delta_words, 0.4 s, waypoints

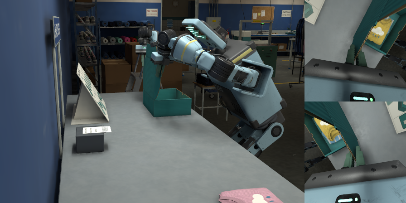R -48 270 2027, -2 93 -37, -100 0 5, 7. L 35 272 1670, -18 93 32, 87 0 49, 7. Base. Camera 515, 0 24 97, 100 0 0

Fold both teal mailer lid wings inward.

R right 12 near 2 cw 12 open 1 L right 9 away 7 ccw 12 open 1 B500500500
